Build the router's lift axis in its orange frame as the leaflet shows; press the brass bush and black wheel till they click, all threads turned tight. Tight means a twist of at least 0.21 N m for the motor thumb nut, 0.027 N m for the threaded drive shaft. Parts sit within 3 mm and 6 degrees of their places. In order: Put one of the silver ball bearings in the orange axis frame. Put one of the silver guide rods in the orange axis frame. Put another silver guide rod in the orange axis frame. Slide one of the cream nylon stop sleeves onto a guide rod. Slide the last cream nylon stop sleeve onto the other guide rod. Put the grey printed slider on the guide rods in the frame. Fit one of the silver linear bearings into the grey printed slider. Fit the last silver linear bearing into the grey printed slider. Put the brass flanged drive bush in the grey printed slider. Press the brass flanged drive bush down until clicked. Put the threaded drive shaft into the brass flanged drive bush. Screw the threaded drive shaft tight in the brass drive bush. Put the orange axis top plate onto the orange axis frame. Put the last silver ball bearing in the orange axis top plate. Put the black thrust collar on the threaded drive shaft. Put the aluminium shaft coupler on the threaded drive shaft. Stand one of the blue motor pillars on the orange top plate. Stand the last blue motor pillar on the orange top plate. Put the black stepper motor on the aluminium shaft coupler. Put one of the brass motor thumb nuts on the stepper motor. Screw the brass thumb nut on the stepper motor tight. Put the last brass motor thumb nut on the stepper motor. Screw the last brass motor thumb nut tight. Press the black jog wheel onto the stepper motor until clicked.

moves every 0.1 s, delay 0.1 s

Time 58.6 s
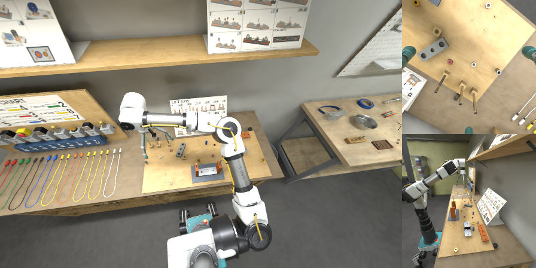C557 R434668343500600500402500478175t500404700i583548700m417548700e523610322

R499499498
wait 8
R499499499
R499495499t500506500i495497500m505497500
R499492499t500512500i490494500m510494500
Rt500512500i490494500m510494500
Rt500511500i491495500m509495500
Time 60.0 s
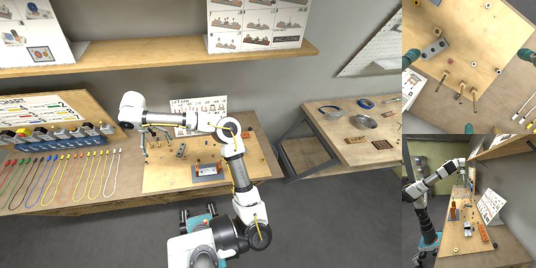C557 R434667343500600500402500478160t500414700i575543700m425543700e523609322

R500498498t500511500i490495500m510495500
Rt500511500i491495500m509495500
Rt500511500i491495500m509495500
Rt500511500i491494500m509494500
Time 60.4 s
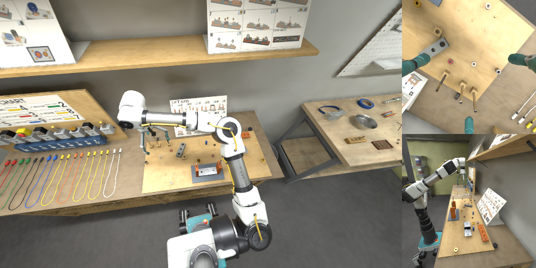C557 R434667343500600500402500478132t500429700i563537700m437537700e523609322

Rt500511500i491494500m509494500
Rt500511500i490494500m510494500
R498498498t500511500i490495500m510495500
Rt500511500i490495500m510495500
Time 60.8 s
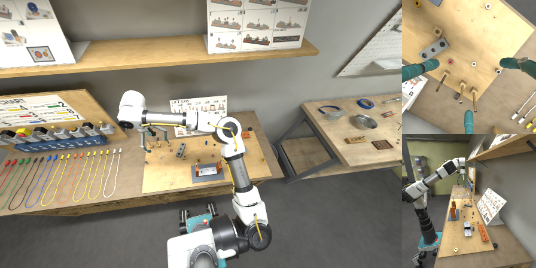C557 R434666343500600500402500478103t500444700i551529700m449529700e523609322

Rt500512500i490494500m510494500
Rt500512490i490494496m510494496
Rt500512479i490494486m510494486
Rt500512470i490494475m510494475
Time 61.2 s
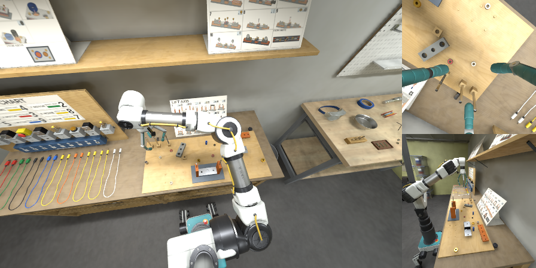C557 R434666343500600500402500478070t500461693i536521697m464521697e522609322

Rt500511480i490494474m510494474
R499499498t500510490i491495483m509495483
R499496498t500503498i493496493m507496493e498507504
R499489497t500503500i498499499m502499499e497511508
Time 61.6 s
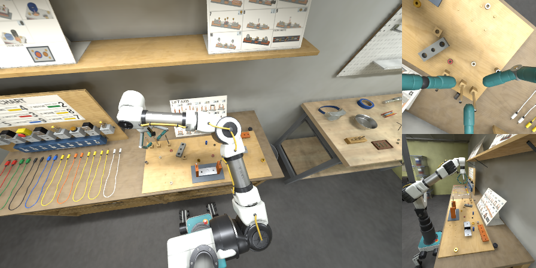C557 R434666343500600500402500478038t500475668i523513668m477513668e522609322

R499481497501500500500t500502499i498499499m502499499e496511510
R499473498t500507497i494496497m506496497e494506508
R500467498t500501500i499499500m501499500e492501505
R499466498i501501501e491496502
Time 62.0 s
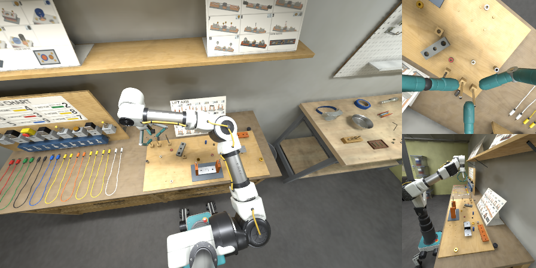C557 R433665346500600501402500478027t500480665i517510666m483510666e520617328

R499469499t500497502e492492500
R499472499e493490499
R499475499e494489499
R499475499e494488499
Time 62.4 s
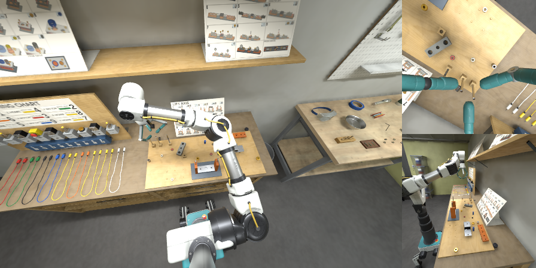C557 R432664352500600501402500478032t500477668i520512667m481511667e517624334

R499473499e493487499
R499473499e494487499
R499474499e494487499
R499476499e494488499
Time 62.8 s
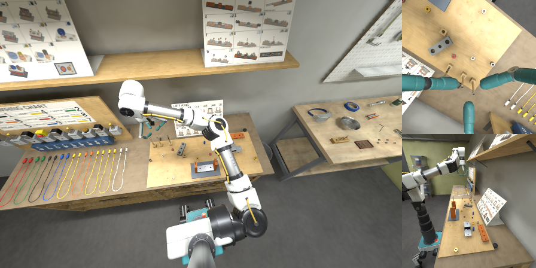C557 R431664356500600501402500478032t500477668i520512667m481511667e514628337

R499479499e494489500
R499479499e496486500
R499481498e498484500
R499486498500500500500e499486500
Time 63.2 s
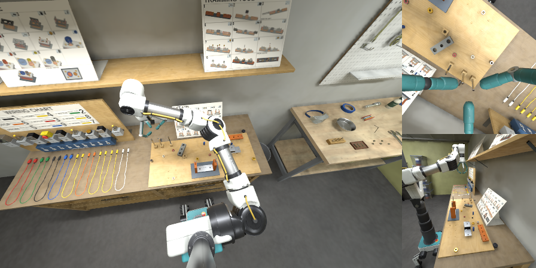C557 R430665358500600500402500478032t500477668i520512667m481511667e512632339

Re499494501
R500497499
hold
hold
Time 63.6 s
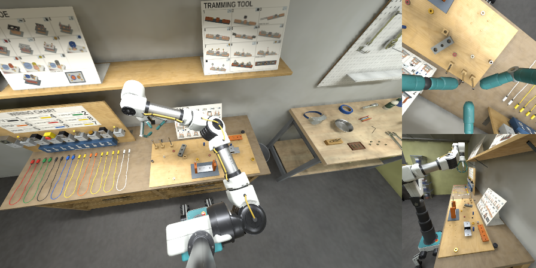C557 R430667359500600500402500478032t500477668i520512667m481511667e512633340

R499498498
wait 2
R498500499
R497502500
R496507501501498502500
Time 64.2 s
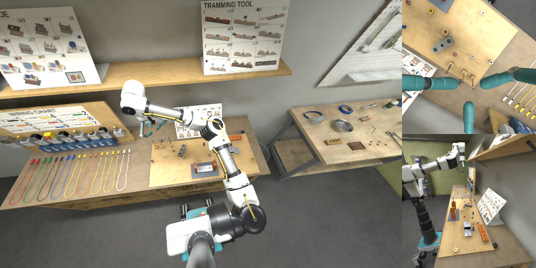C557 R430667359500600500402500478032t500477668i520512667m481511667e512633340

R494512503503497503500
R492517506504496505500
R489523507505495506500
R486528508506493508500
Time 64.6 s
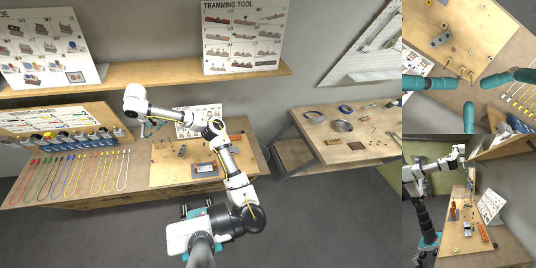C557 R428671361496600503403497475032t500477668i520512667m481511667e513636342

R484532507508491509500
R482536506509489510500
R480539502510487512500
R478542498510484513500
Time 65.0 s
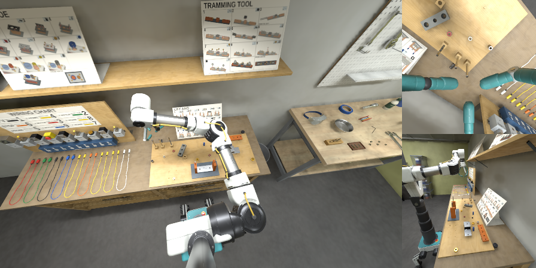C557 R422682364485598511407490464032t500477668i520512667m481511667e517644345

R476543492511481515500e523540509
R475543484511479517500e525545507
R474538478512479520500e529548505
R474517481514485525500e534540504
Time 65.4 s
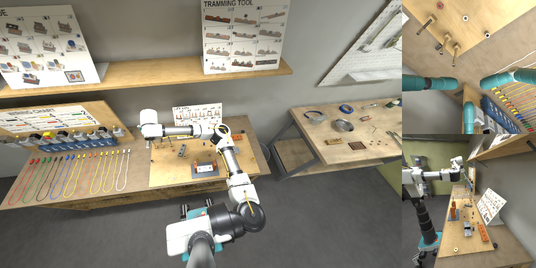C557 R413696362465592517420480443033t500477668i520512667m480511667e524657347

R476490491516493530500e537529503
R480462498516499535500e539517503
R484443495514500538500e543508503
R490434483512497539500e544505502
